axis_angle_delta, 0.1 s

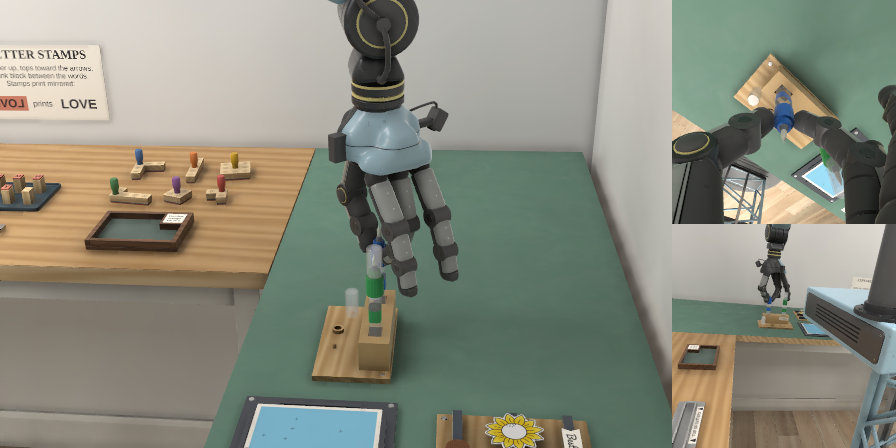R 695 151 128, 0 0 -100, 48 -88 0, 16, tips 0 -21 175, 30 94 177, 0 18 178, -30 95 176. Camera 572 -835 630, 7 90 -43, 100 -9 -3

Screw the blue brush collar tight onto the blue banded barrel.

position: 0.0 0.0 0.0; rotation: -0.03 0.17 0.99 0.5; gripper: 1.7; thumb: 0.0 -0.1 0.0; index: 0.0 0.0 0.0; middle: 0.0 0.1 0.0; ring: 0.0 0.0 0.0
